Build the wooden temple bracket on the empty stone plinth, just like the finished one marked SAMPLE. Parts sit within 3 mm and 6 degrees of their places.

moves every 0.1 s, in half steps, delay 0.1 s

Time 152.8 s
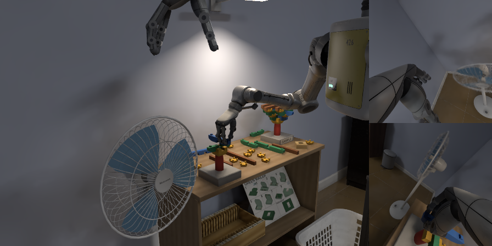C515 R543604564497600501416498446012t516535634i526564635m508565635r489547561e648569601 L499496406500600500600500498104t509510633i525388635m506387635r489387631e592448346

R502508501t502520493
R503508499t502521493
R503508499t502521493
R503508499t502521493
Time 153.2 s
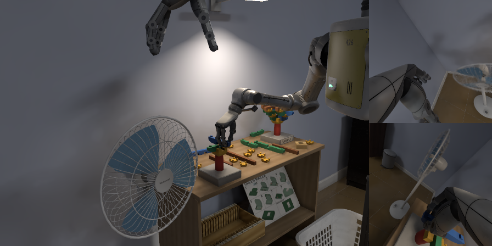C515 R543607564497600501416498446012t516535634i526564635m508565635r489547561e648570600 L499497406500600500600500498104t509510633i525388635m506387635r489387631e592448346

R503508499t503521493
R501508498t503521493
R501506498t503521493
R503504499t503521493
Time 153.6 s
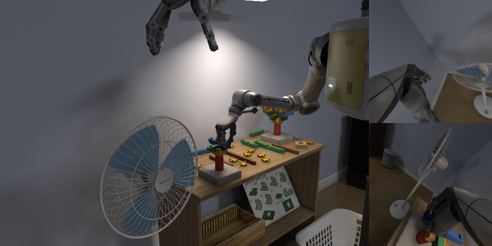C515 R543609564497600501416498446012t516535634i526564635m508565635r489547561e648570599 L499496406500600500600500498104t509510633i525388635m506387635r489387631e592448346

R503504499t503521493
Rt503521493
Rt503521492
Rt503521492
